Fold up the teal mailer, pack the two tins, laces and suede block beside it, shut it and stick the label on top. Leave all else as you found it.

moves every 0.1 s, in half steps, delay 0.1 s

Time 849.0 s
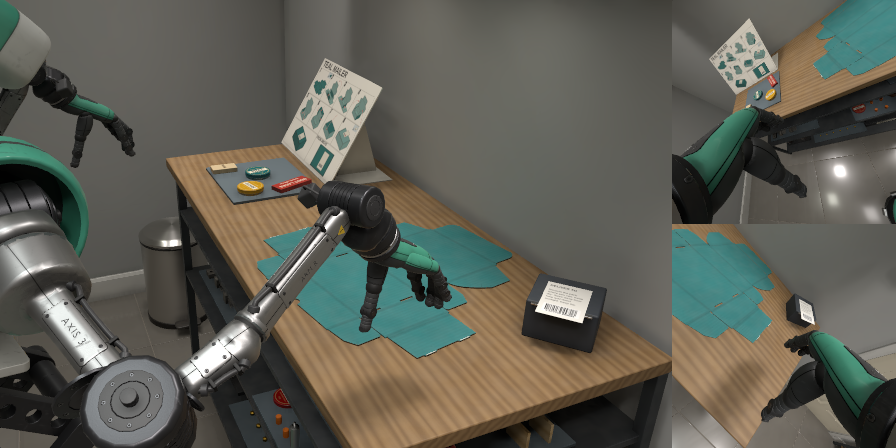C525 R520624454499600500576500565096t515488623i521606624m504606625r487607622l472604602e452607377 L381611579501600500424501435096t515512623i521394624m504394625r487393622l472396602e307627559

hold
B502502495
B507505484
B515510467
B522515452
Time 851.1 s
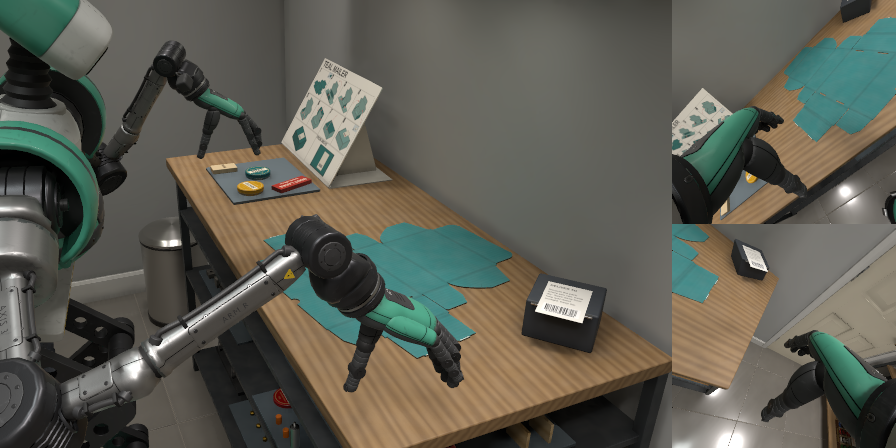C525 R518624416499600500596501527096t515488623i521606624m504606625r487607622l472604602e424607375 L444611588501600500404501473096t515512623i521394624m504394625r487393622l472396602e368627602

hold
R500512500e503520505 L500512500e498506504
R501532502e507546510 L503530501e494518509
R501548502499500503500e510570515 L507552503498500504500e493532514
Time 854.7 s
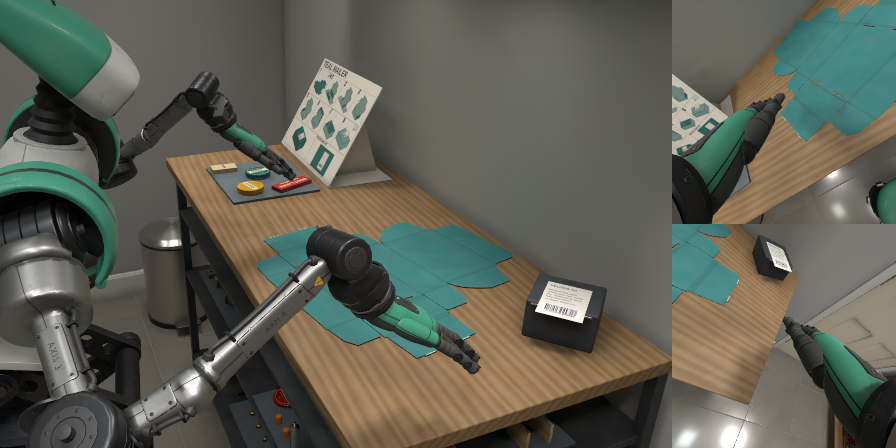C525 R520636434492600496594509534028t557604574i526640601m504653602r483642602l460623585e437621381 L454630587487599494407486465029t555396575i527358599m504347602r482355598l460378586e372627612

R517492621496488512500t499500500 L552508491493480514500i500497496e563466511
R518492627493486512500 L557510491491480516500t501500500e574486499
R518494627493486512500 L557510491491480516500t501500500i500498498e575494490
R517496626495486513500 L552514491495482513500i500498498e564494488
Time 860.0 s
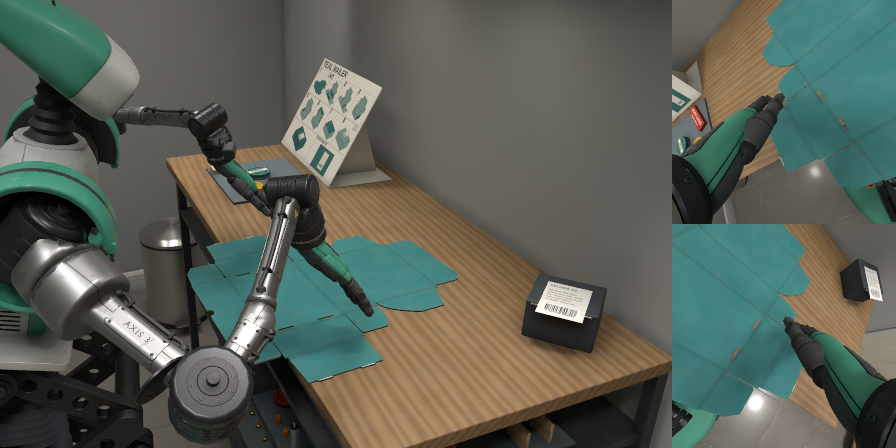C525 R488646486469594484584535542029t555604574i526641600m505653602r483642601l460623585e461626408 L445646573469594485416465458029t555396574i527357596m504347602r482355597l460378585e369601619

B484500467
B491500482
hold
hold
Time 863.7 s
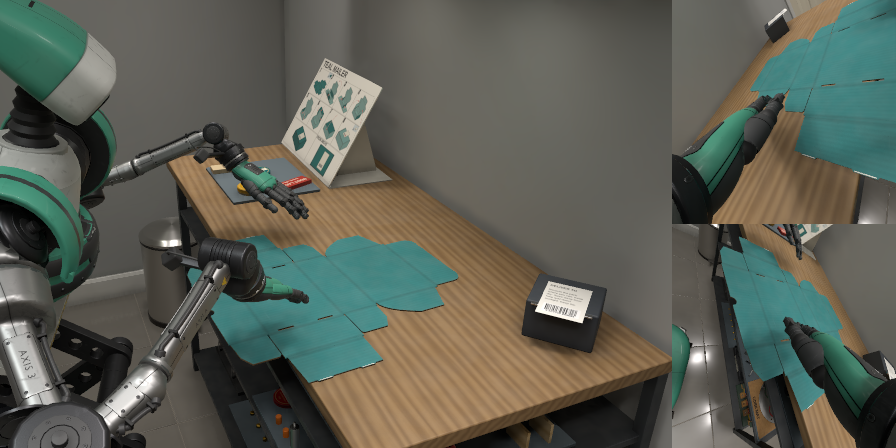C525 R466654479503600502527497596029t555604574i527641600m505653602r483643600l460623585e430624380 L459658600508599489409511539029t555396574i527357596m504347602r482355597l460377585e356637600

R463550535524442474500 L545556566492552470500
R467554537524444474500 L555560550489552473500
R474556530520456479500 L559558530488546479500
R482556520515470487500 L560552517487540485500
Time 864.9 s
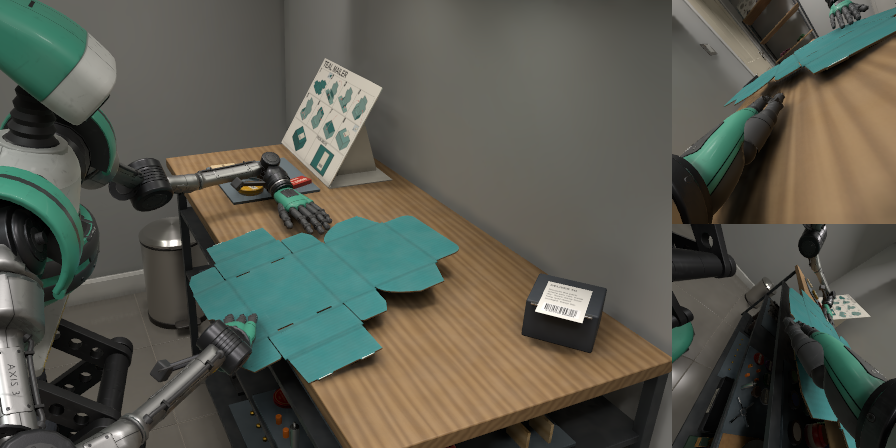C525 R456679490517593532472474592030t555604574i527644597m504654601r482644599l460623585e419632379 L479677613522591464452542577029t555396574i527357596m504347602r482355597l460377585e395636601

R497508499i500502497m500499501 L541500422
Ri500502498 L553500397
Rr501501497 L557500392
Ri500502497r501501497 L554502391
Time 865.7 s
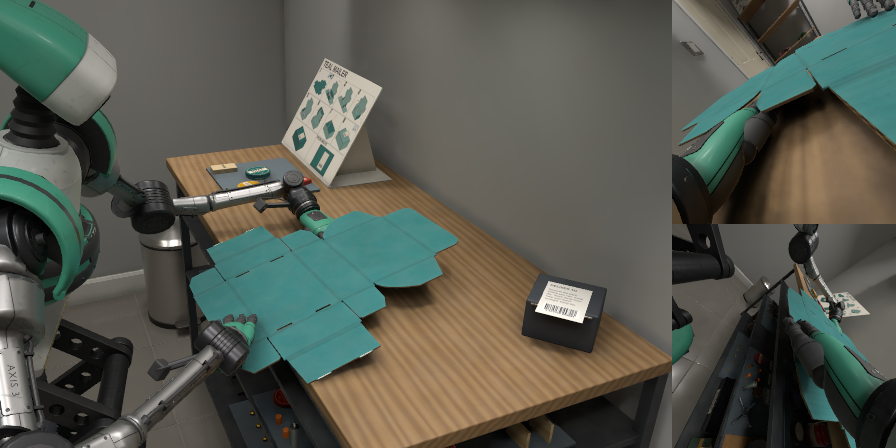C525 R455677490516594531476473593030t555604574i527644596m504654602r483644599l460623585e419632379 L496677579522591465452542577029t555396574i527357596m504347602r482355597l460377585e398645591

R489446548501536519500r499501498
R494468569504548524500r499501500
R498484586508558526500r500500501 L500500500
R503498597508562523500r500499501
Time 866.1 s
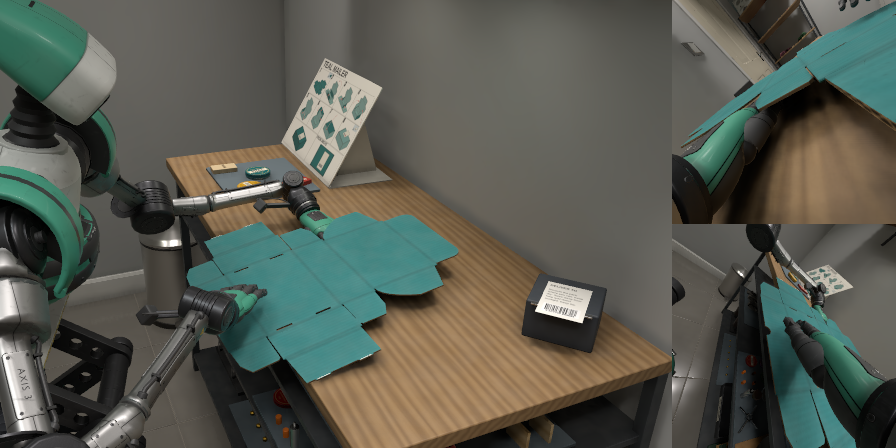C525 R454668501510596528507471596030t555604574i527644596m504653602r482646596l460623585e421638385 L496677579523591465452542577029t555396574i527357596m504347602r482355597l460377585e398645591

R505512598507560522500
R508530586505548514500
R508548569503536508500
R506560542498522504500
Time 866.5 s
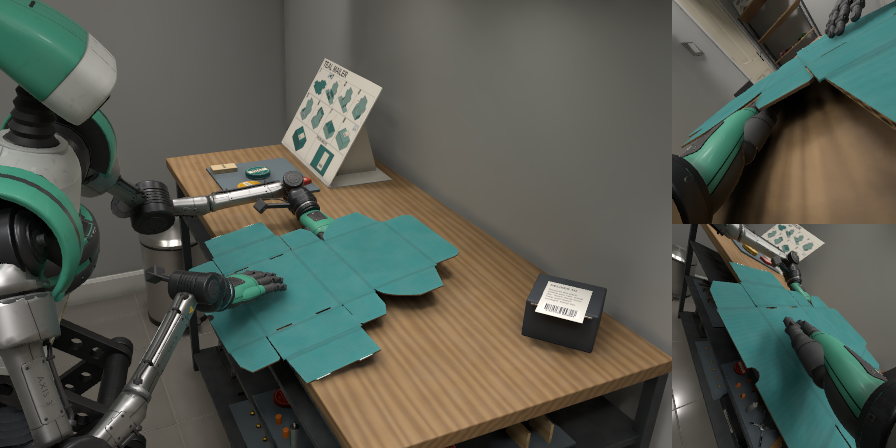C525 R455671520508596528546471584030t555604574i527644596m504654602r482645597l460623585e417657407 L496677580523591465452542577029t555396574i527357596m504347602r482355597l460377585e398645591

R502564518495510503500
R501554504r500499502 Lt499500500i500501501
Ri500498502 Li500501502
Rm500495506 Lt500499500
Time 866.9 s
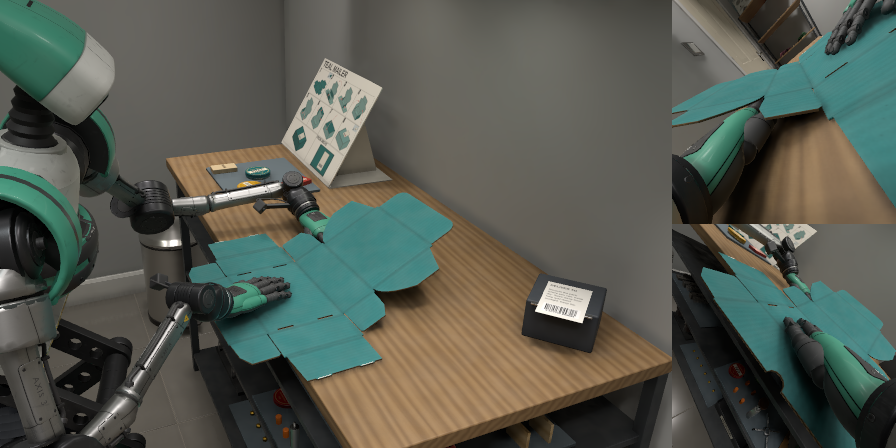C525 R456678524512595530551468579034t555604574i527647592m505659595r482650591l460625582e411661413 L496677579523591465452542577029t554396575i527358597m504347602r482355597l460377585e398645591

Rm500494508r500495506 Li500500501
Rr500494507l501497504 Lt501499499i500498498
Rm499493508r499494508l501496505 Lt501500499
Ri500496505m499491511r500491511 L505496497
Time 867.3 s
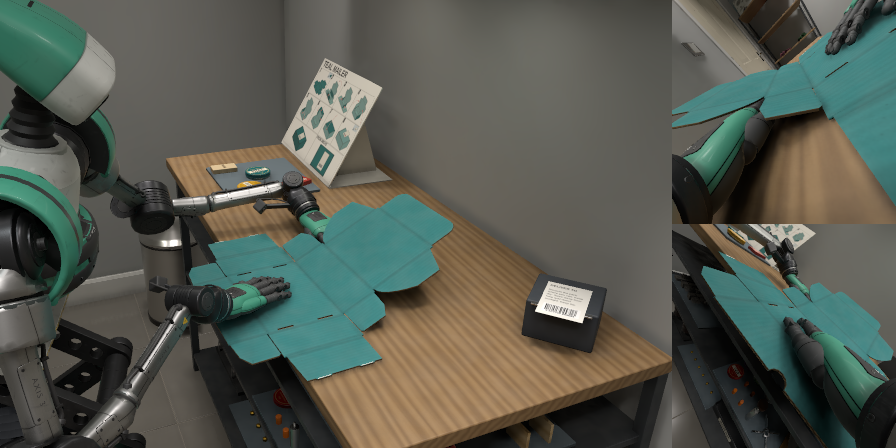C525 R456678524513594531551467579034t555604574i527647592m505658596r482649592l460625582e410661413 L496677579523591464452542577029t555396575i526357598m504347602r482355597l460377585e398645591

Ri500496506m499490511r500492509l500495505 L526492478500502500500t501500499i500499498
Ri500495506m500489513r500492510l501495505 L544486458i500499498
Ri500493508m500490511r500491510l501496505 L529470461i500499499
Ri501494507m501490511r501490511l501496505 L499458474i500500501
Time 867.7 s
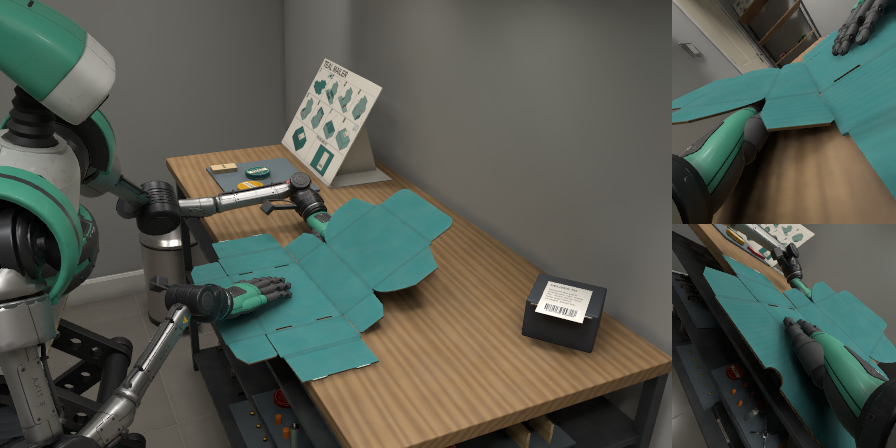C525 R456678525514594531551466579033t555604574i526646594m504657598r482648594l460623584e410661413 L501675574522590464453543577030t556396574i527356596m504347602r482355597l460377585e402645589

R493532497i501493508m500489512r500491510 L474454483
Ri501493508r501490511 L464456483
Rm501489512r501489511 L457462479t502499498i500499499
Rm501488513 L452472475t503499497
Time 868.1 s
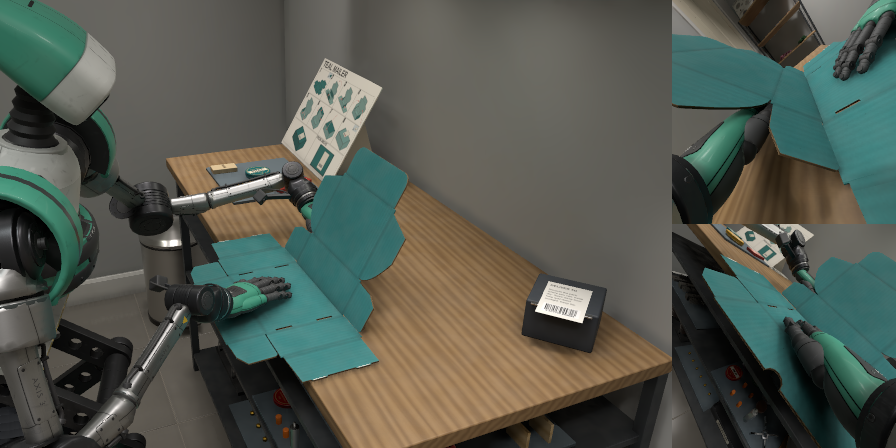C525 R457677525514594532551466579031t555604574i526644596m504656599r482647595l460622586e410661413 L495666570523591465452542577029t552396576i526356597m504347602r482355597l460377585e395646591

Rm501487513r501489511l501497503 L448484473500502500500t505500497
Rm501487513r501489511 L446494474503502501500t504500497
Rm501487513r501489511 L448500480512498497500
Rm501487513l501498502 L449504486523494494500t506501499
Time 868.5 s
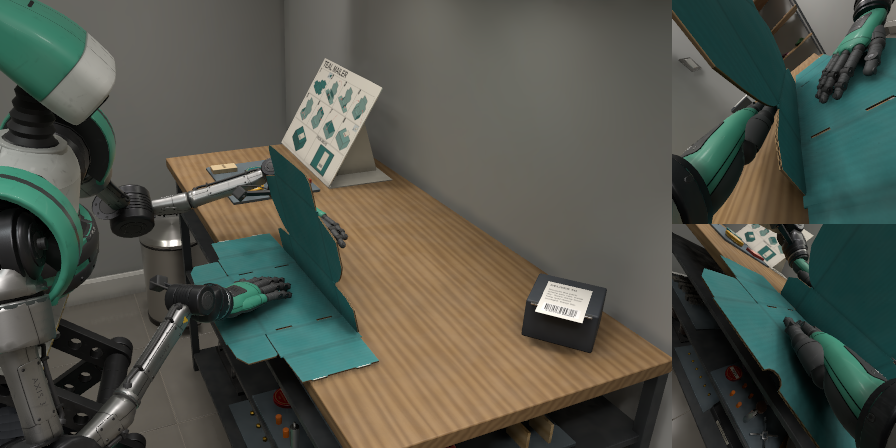C525 R457677525514594532551465579031t555604574i527644597m504655600r482646596l460622586e410661413 L485664565523591466452541578028t551394573i527355595m504347602r482355597l460377585e387648592

Rr501488512 L454508490528494491500t509503499
Rm501486514 L464512493528494491500t510504500e444490514
Rr502488512 L475514495522496493500t506503500
Ri501494506 L482516495517498496500
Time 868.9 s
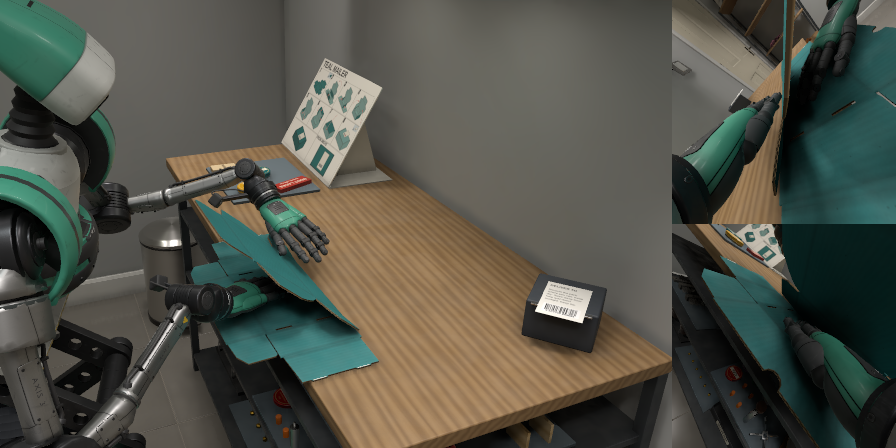C525 R457677525514594532551465579030t555604574i527644597m504655600r482646596l460622586e410661413 L477665564530594484449529581027t551393572i527355595m504347602r482355597l460377585e374647594

Rm502485514r502488512l501498502 L488520496t510505501
L492522496t513506503i500501501
Ri501494506m502485514 L498520497t515507503
Rm501485514r502488512l501499502 L498518497t516508505
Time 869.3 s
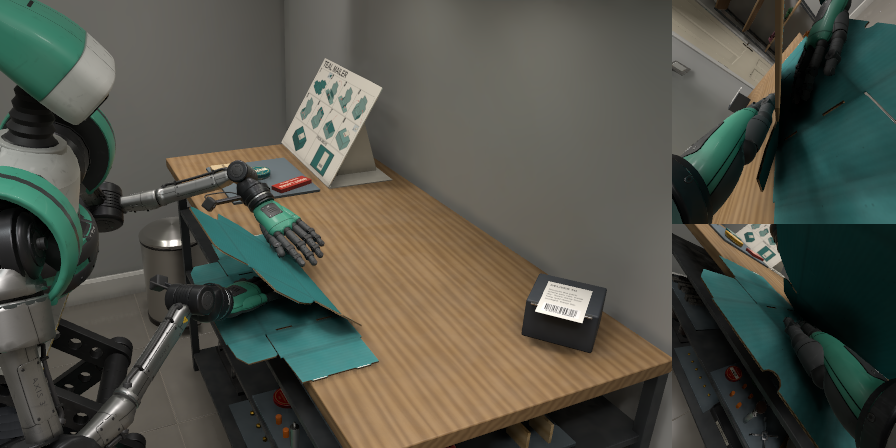C525 R457677525514594532551465578030t555604574i527643597m504654601r482645597l460621587e410661413 L475666564531594487448528581024t546391570i526356596m504347602r482355597l460377585e370647595

L501518497509504499500t517509506i501499499
Rm501485515l501500501 Lt518510506i500501500
Rl501500500 Lt521512507i500501501
Ri501495505r502487512
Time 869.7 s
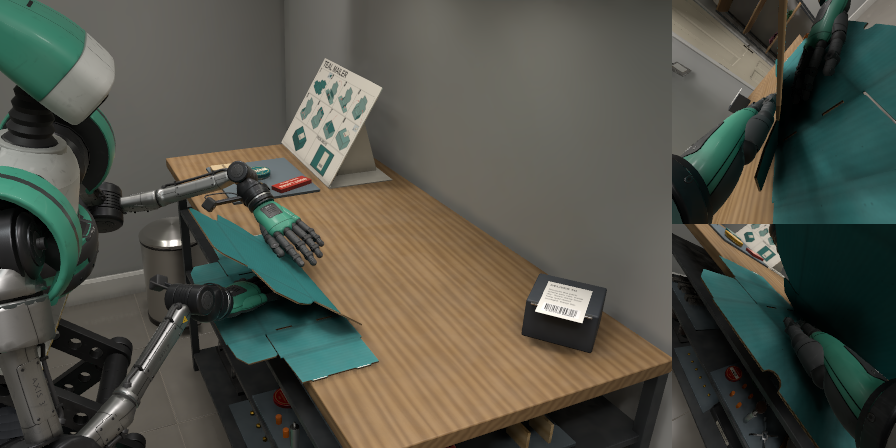C525 R457677525514594532551465578030t555604574i527643597m504654601r482645597l461622586e410661413 L475666564531594486449529581025t546391570i527357597m504347602r482355597l460377585e370647594

Rl501499501 Lt523514507
Rl500501500 Lt523514507
Rm502485514 Lt523514506
Rr502487513 Lt524515506
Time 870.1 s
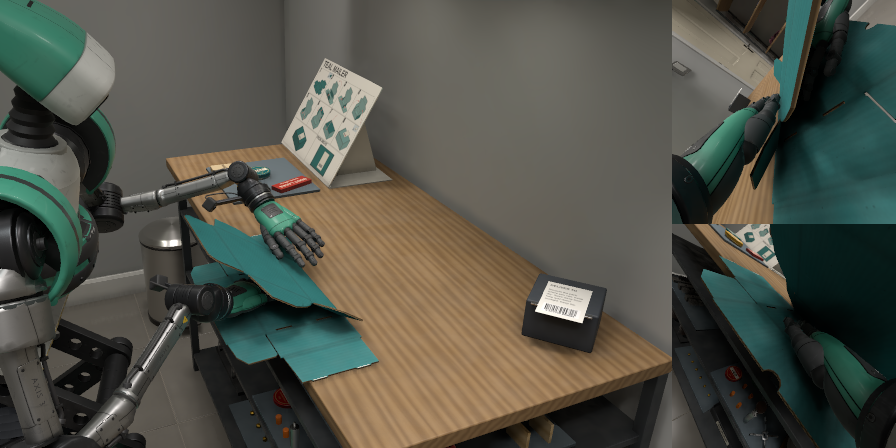C525 R457677525514594532551465578030t555604574i527643597m504654601r482645597l461623586e410661413 L475666563531594486448529581027t550393572i527357597m504347602r482355597l460377585e370647594

Rl499501498
Rm501484515l499501499 Lt523517508
Lt524516506
Lt525517505
Rm501483515l499502497
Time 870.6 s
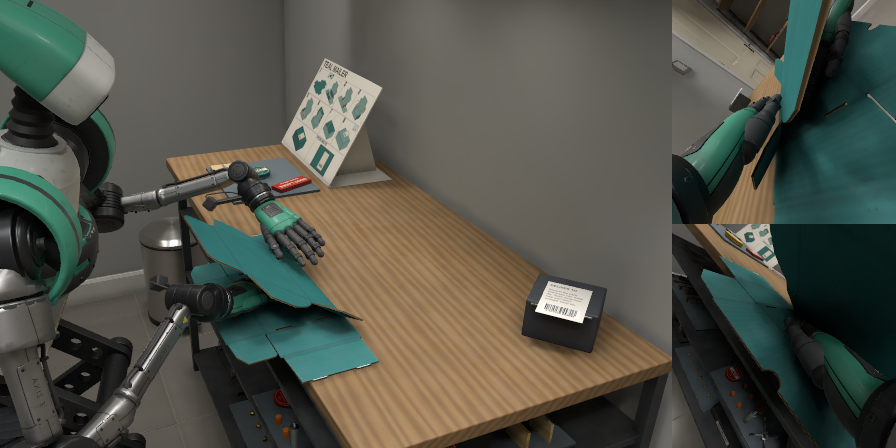C525 R457677525514594532551465578030t555604574i527643597m504654601r482645597l460623586e410661413 L475666563530594486448529580028t551395574i527357597m504347602r482355597l460377585e370647594

Ri501496505
Lt525518505
Lt524517505
Ri500496504m501483516 Lt527520504
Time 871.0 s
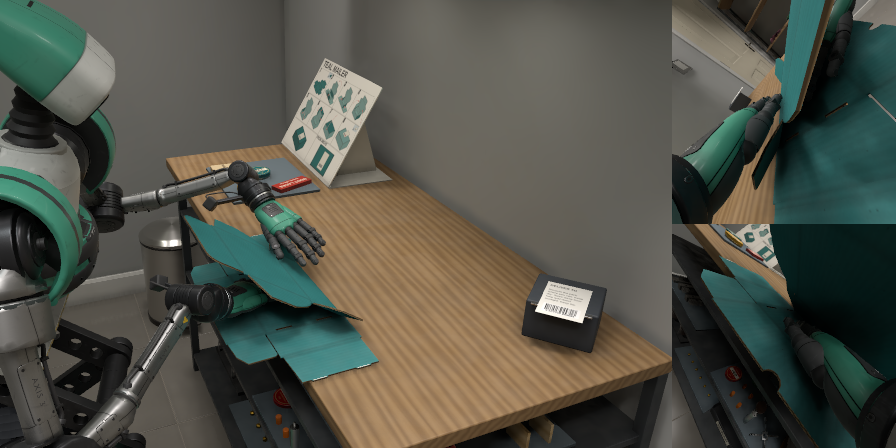C525 R457677525514594532551465578030t555604574i527643597m504654601r482645597l460623585e410661413 L475666563530594486447529580028t552394574i527357597m504347602r482355597l460377585e370647594

Ri500497504 Lt528520504
Rr502486513 Lt529521504
Ri500497503 L494522499
Ri500493507m501482516 Lt529521504
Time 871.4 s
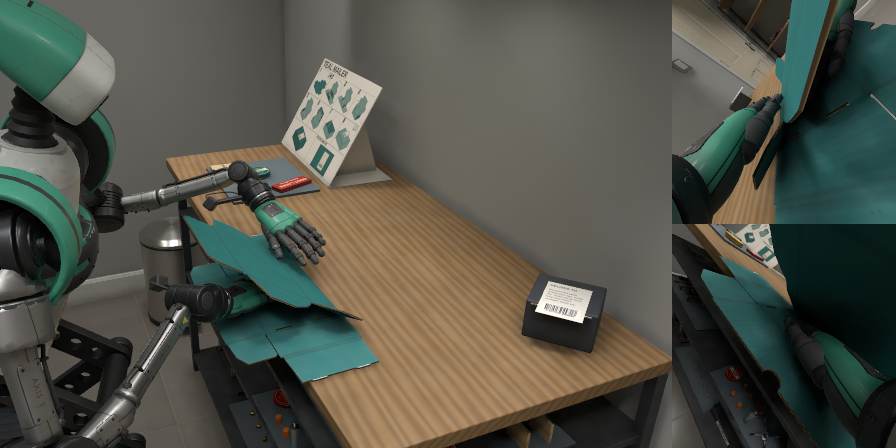C525 R457677525514594532551465579030t555604574i527644597m504654601r483645597l460623585e410661413 L475665563530594486447529580028t553395574i527357597m504347602r482355597l460377585e370647594

Ri500492507 Lt527519504
Ri500497502
Ri500498501
Ri500498500
Rr502487511 Lt526518504
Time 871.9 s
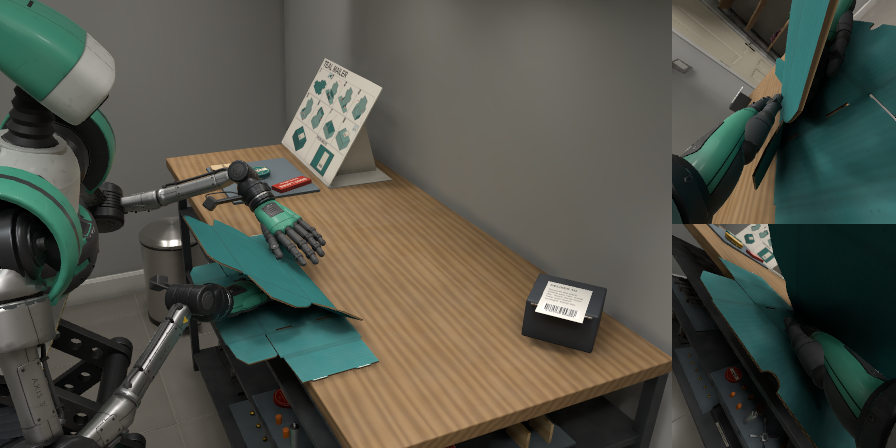C525 R457677525514593533551465578029t555604574i527642599m504653602r482644598l460623585e410661413 L475665563530594486447529580028t553395574i527357597m504347602r482355597l460377585e370647594

Ri500498500r502488511
Ri500497502
Ri500497502r502487512
hold
Lt525518505
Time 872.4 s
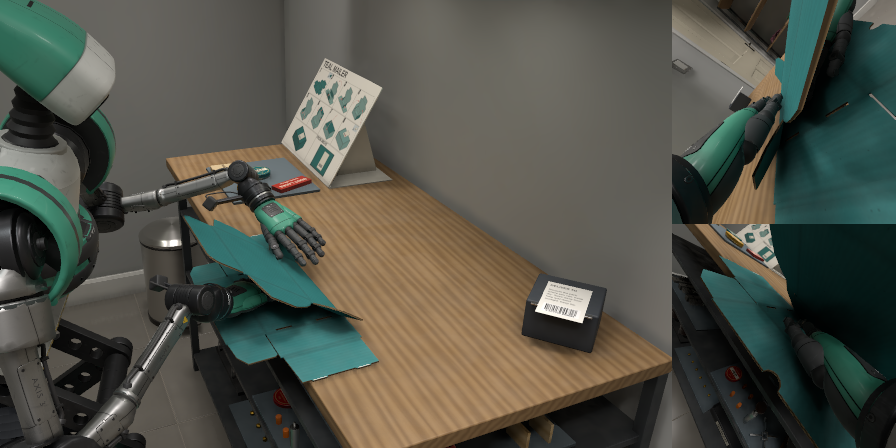C525 R457677525514594532551465579029t555604574i527642596m504654601r482645597l460624585e410661413 L475666563530594486447529580028t553395574i527357597m504347602r482355597l460377585e370647594

Ri500499502m502483516
Ri500498503
Ri500499502
Ri500497503m501482517r502486513
Ri500497504
Lt524518505
Ri500498503
Ri499497504
Rr502486514 Lt524517505
Lt525518505
Ri500498503 Lt524518505
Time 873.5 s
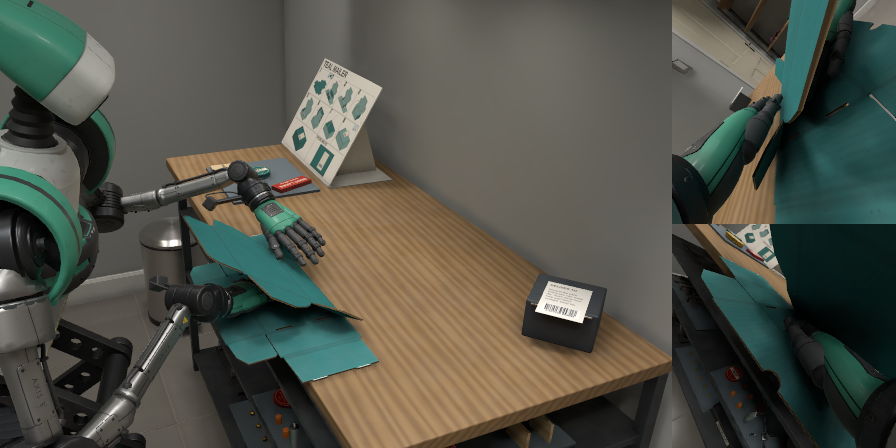C525 R456677525514594532551465579030t555604574i527643597m504654601r482645597l460624584e410661413 L475665563530594486447529580028t552395574i527357597m504347602r482355597l460377585e370647594

Rr502486513 Lt523516505
Ri500498502r502487512 Lt522516505
Ri500499501m502482516 L497520499t521515505
Rr502487513 L501512502509506499500
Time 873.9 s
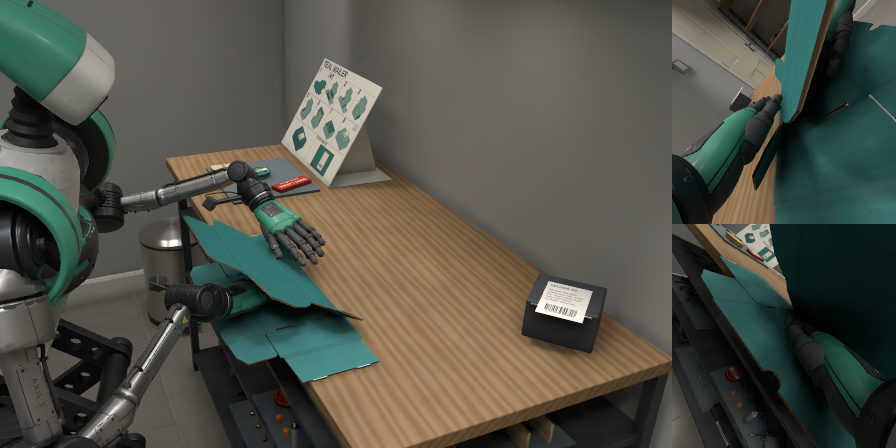C525 R456677525514594532551465579030t555604574i527643597m504654601r482645597l460624584e410661413 L475665563530594486447529580028t552395575i527357597m504347602r482355597l460377585e370647594

Ri500498502r502486513 L507504503503508501500t521515505
Rm502481517 L522500507492510503500t519513505
L537498511480512506500t517512503
Rm501481517 L549498515473512506500t514510502
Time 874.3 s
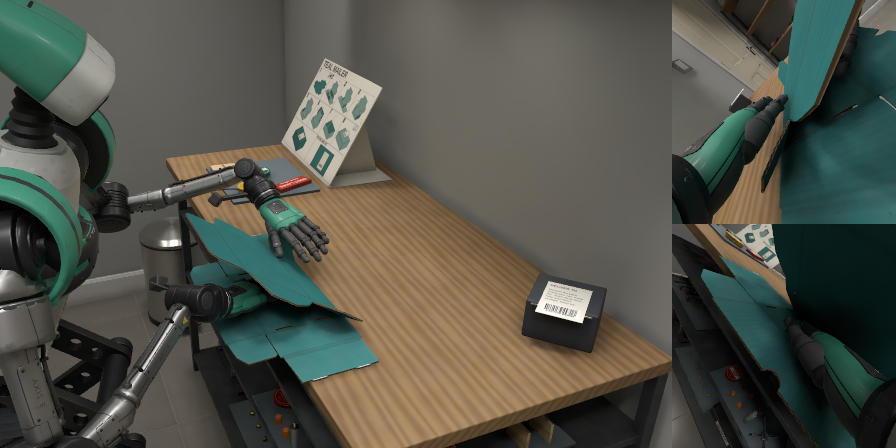C525 R457677525514594532551465579030t555604574i527643597m505654601r483645597l460624584e410661413 L478664563527594479449532580034t561401578i527357597m504347602r482355597l460377585e373647595

L556500518475510505500t508507502
L561502522485506503500t506504500
R494532494 L556506532t502501499
R496502491i499499502m501480517 L529512568t494495498
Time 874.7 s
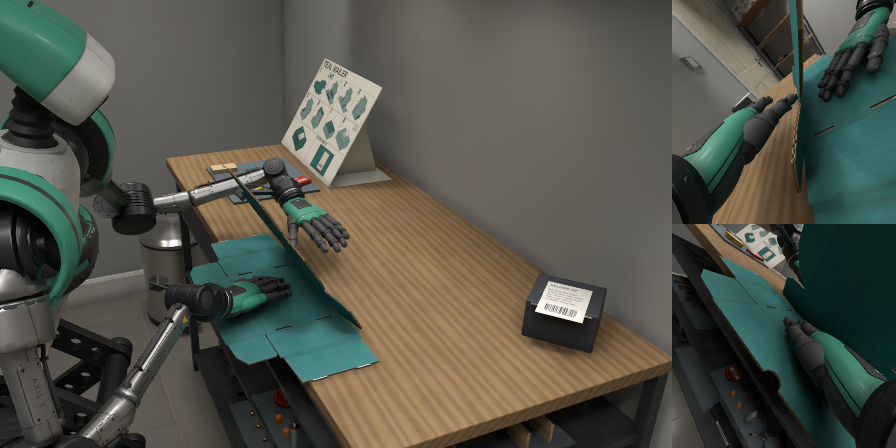C525 R456677525514594532551465579030t555604574i527643597m504654602r482645598l460624584e410661413 L489664567522591464452542577042t572409580i527357597m504347602r482355597l460377585e387647593

R502470484483494514500 L498516600t492492496
R518452469481488511500i499500500 L472512616503498501500t490492497
R537446448481480508500i500501499m500487510r500495504 L457504611504496502500t492494497
R557448428482472505500i501500499m499491505r499505496 L443498606508492504500t491495499
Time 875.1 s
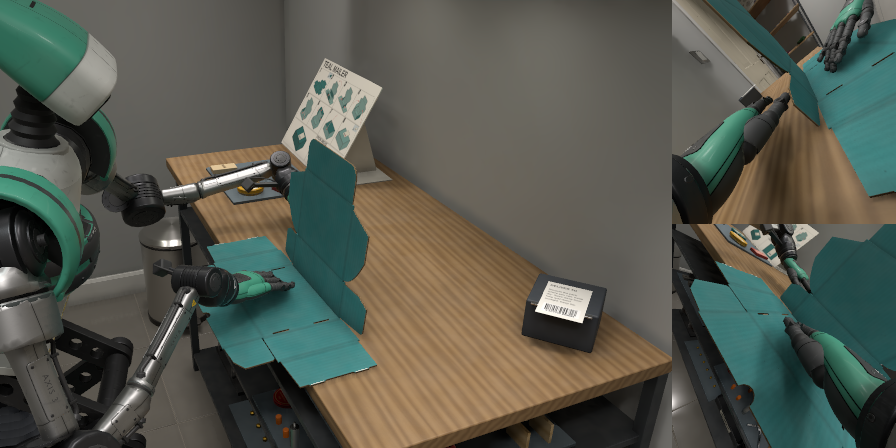C525 R459669520509596525548474584020t555604574i526641600m506637617r484632610l460624584e416659413 L488666587522591465452541577034t563401576i527357597m504347602r482355597l460377585e391643596

R567450414482466505500i501500500m499508494r499509492 L437494603509490506500
R573452408482464502500i501501498m499514489r499509492 L434492602508492504500t496497499
R574452406482464502500m499515489r499508492e551440461 L437494596508492504500
R573454408482464502500m500510491 L459498561t500500499
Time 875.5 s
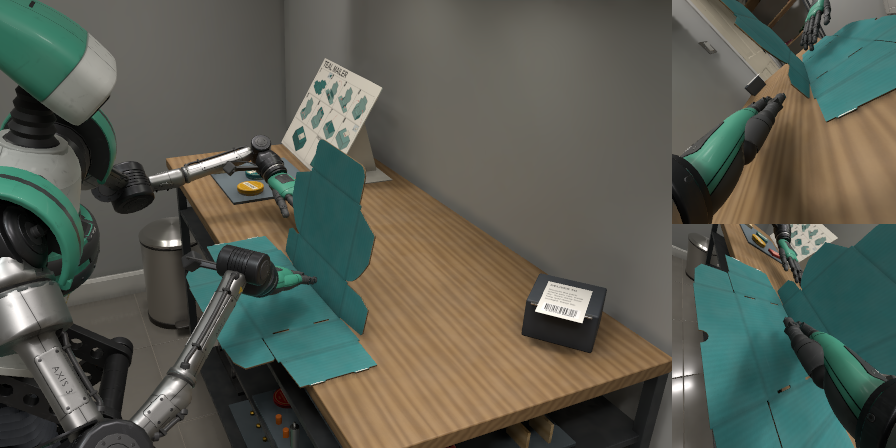C525 R472659502503599515527485595024t556604574i527642599m505644611r483641602l460624584e431647403 L475665609521593471446536576030t557397575i527357597m504347602r482355597l460377585e384638602

R573456408482464502500i500501499m500507493 L484500523t497499500
R574456406484464501500m500505495 Lt496498500
R569458413484466501500 Lt495498500
R542472445491478501500 L502500499t499500500
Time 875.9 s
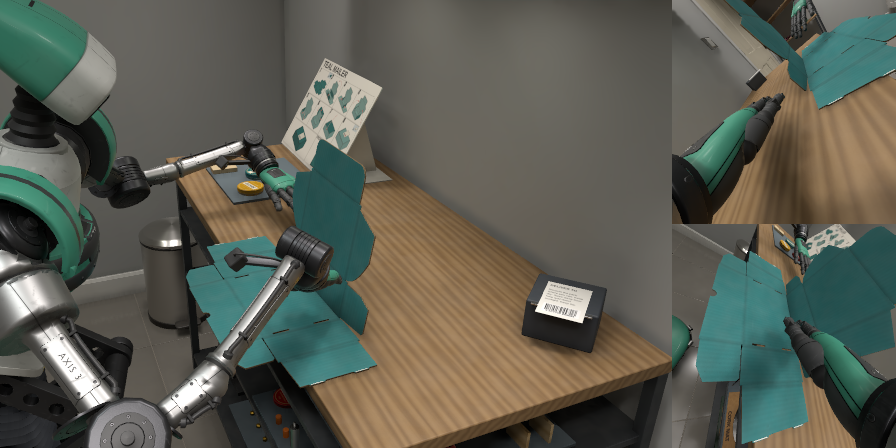C525 R489649481500600502499498600030t555604574i527644597m505653602r483645598l460624584e442634399 L471665614521594473444534576028t554395574i527357597m504347602r482355597l460377585e381636604

R515490480496492501500 Lt502501500
hold
hold
hold
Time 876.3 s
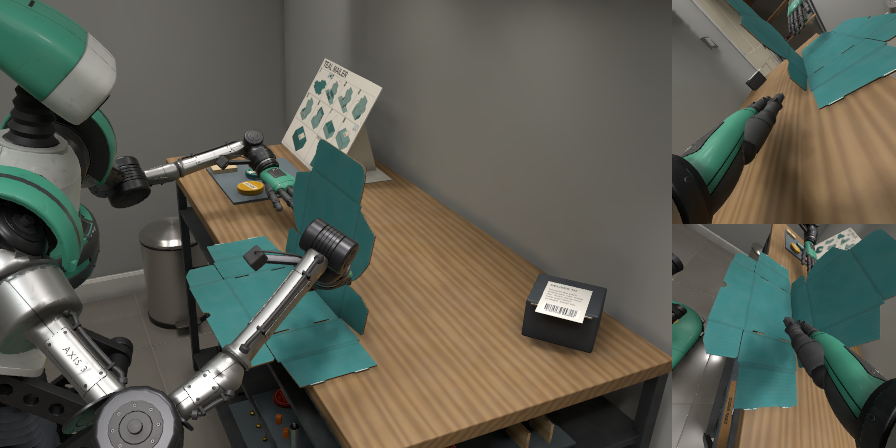C525 R491647478500600500495500600030t555604574i527644597m505653602r483645598l460624584e444632399 L471665614521594473444534576029t555396574i527357597m504347602r482355597l460377585e381635604

hold
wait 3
R500502500 B496499505
B485495518
B471489537
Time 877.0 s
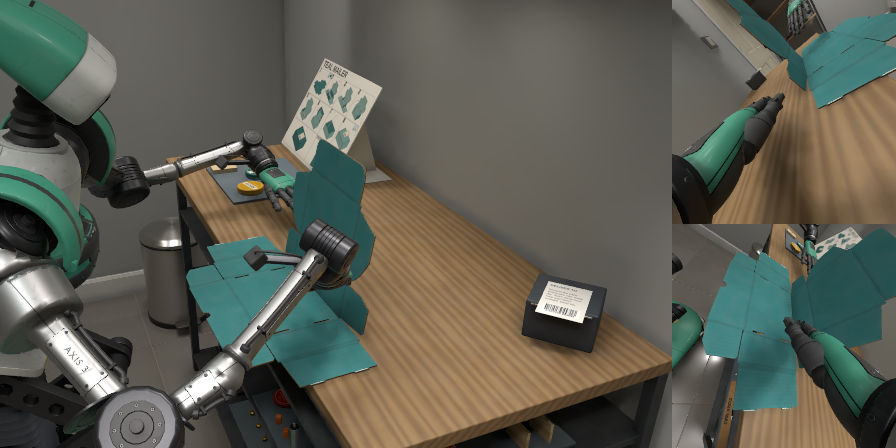C525 R491648479500600500494500600030t555604574i527644597m505653602r483645598l460624584e443632399 L470665615521594473444534575029t555396574i527357597m504347602r482355597l460377585e380635604

B459483553
B453481560
B454482558
B462485548
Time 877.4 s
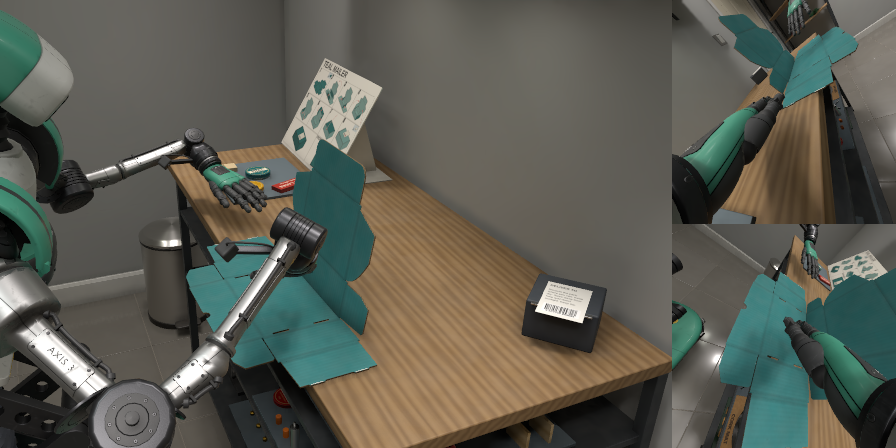C525 R475647488500600500479500598030t555604574i527644597m505653602r483645598l460624584e441632402 L433665619525594477433534566029t555396574i527357597m504347602r482355597l460377585e351635596

B475490532
hold
hold
hold
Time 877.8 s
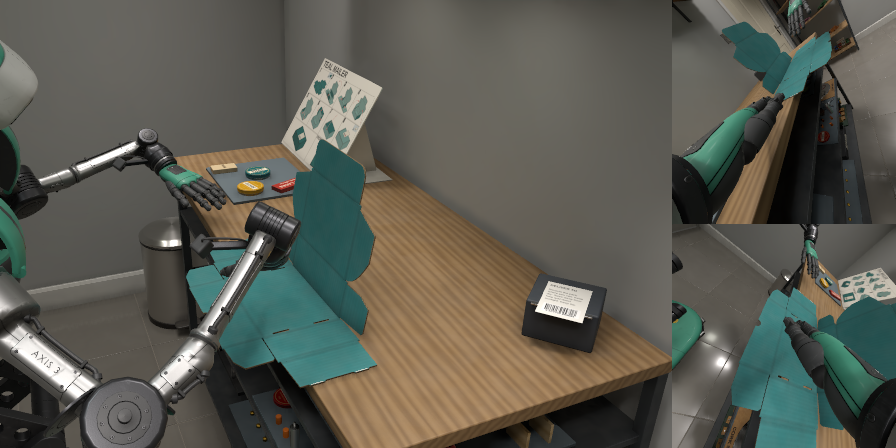C525 R466647491500600500472500596030t555604574i527644597m505653602r483645598l460624584e439632403 L415664618527594479428534561029t555396574i527357597m504347602r482355597l460377585e329636588

hold
hold
hold
hold
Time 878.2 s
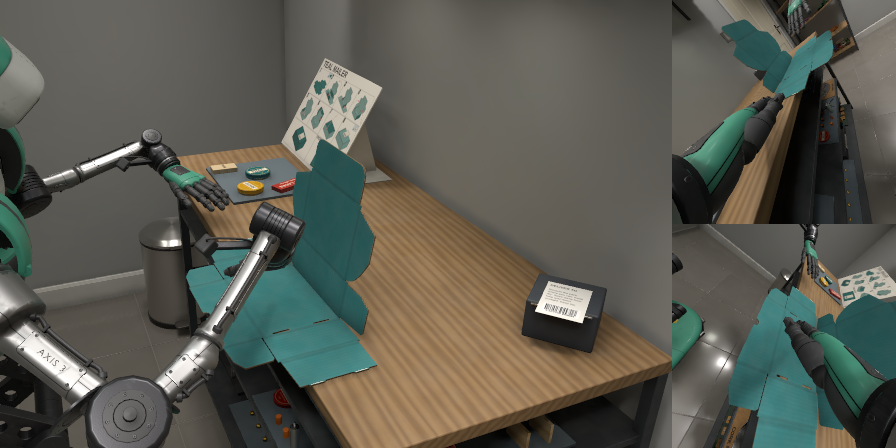C525 R467648491500600500472500596030t555604574i527644597m505653602r483645598l460624584e439632403 L416665619527594479428534561029t555396574i527357597m504347602r482355597l460377585e330635588

hold
hold
hold
hold
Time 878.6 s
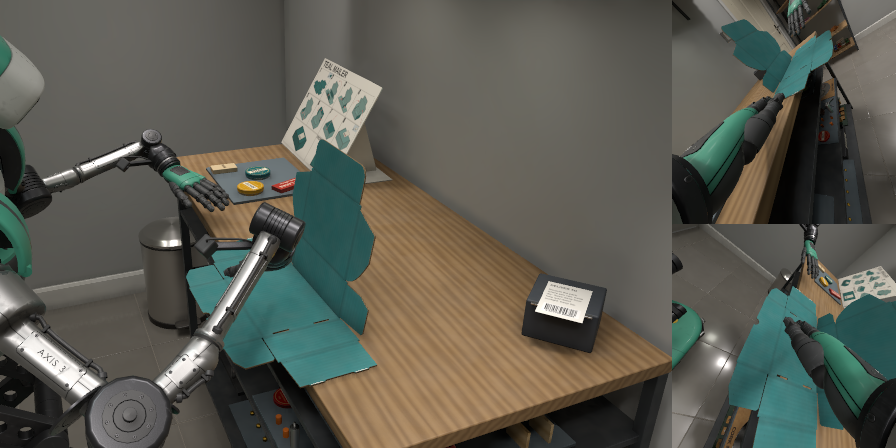C525 R467648491500600500472500596030t555604574i527644597m505653602r483645598l460624584e439632403 L416665619526594478428534561029t555396574i527357597m504347602r482355597l460377585e330636588

Rt506497502i499497503m500499501
Rt521476515i497488512m500491508r500497503l500500499
Rt519446534i496479519m500478517r502487512l502497504
Rt493420546i496472521m499464520r504476518l506491510
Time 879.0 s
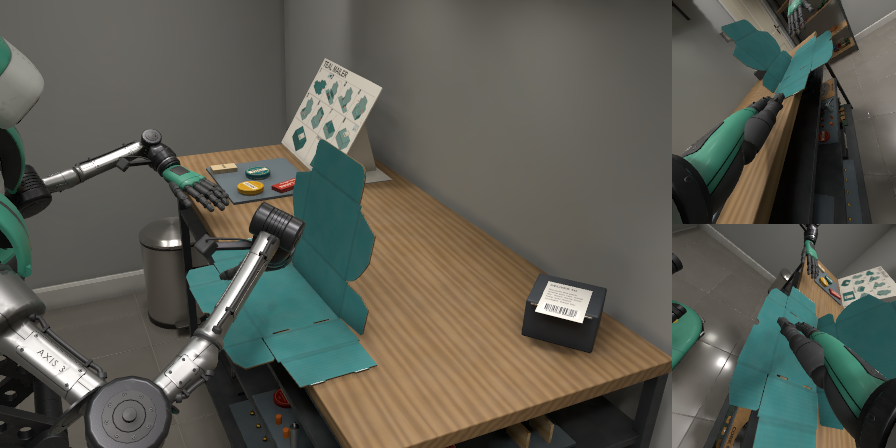C525 R467648491500600500472500596041t574583588i524633608m505644611r483641602l460622586e439632403 L416665619526594478428534561029t555396574i527357597m504347602r482355597l460377585e330636588

Rt447409536i497473516m499464514r504475516l510485514
Rt445437519i498482509m500478507r503475512l509488511
Rt462461502m500489502
Rl503494504
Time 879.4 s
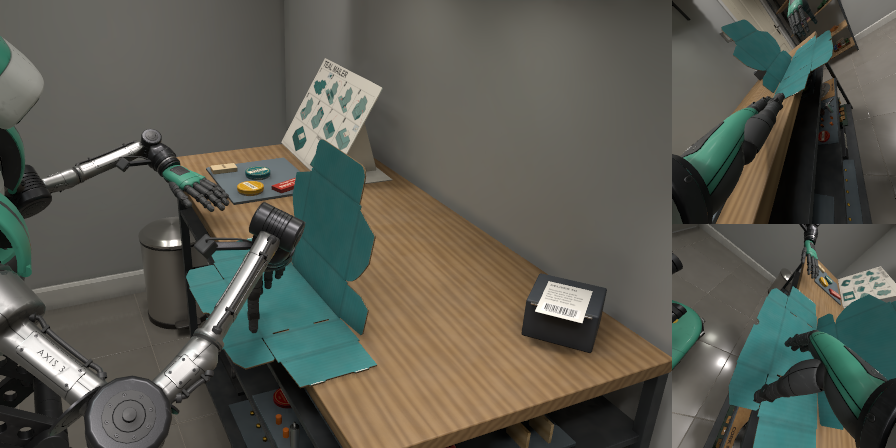C525 R467648491500600500472500596095t527498626i521607624m504610625r487612619l470609599e439632403 L416665619526594478428534561029t555396574i527357597m504347602r482355597l460377585e330636588

Rt492493498m500497500
hold
Rl500502499
Re495514511
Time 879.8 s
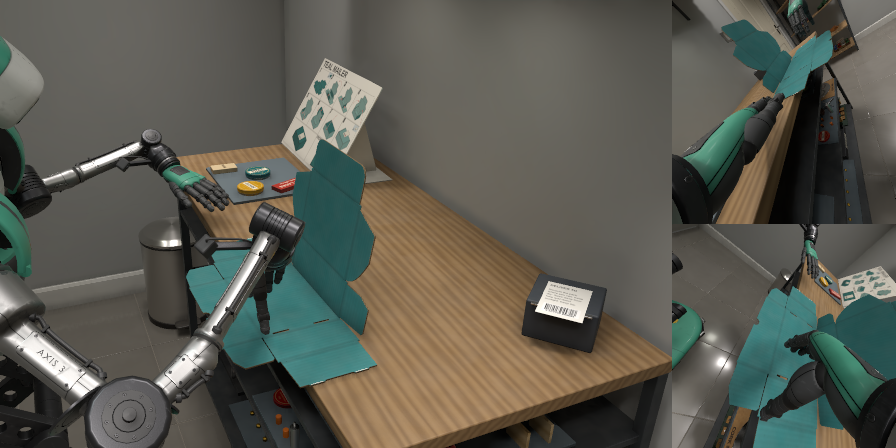C525 R467648491500600500472500596096t516488623i521606624m504606625r487607621l473602603e439632403 L416665619526594478428534561029t555396574i527357597m504347602r482355597l460377585e330636588

Re488530525
Re485538534
Re487530531
hold
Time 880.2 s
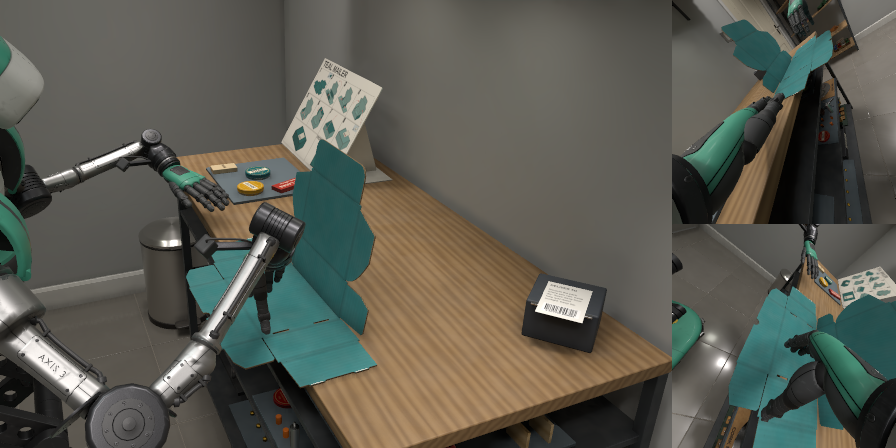C525 R467648491500600500472500596096t515488623i521606624m504606625r487607621l472605602e437637407 L416665619526594478428534561029t555396574i527357597m504347602r482355597l460377585e330635588

hold
hold
hold
R503502508 L508500497
R521510549501496497500 L550504478502498503500
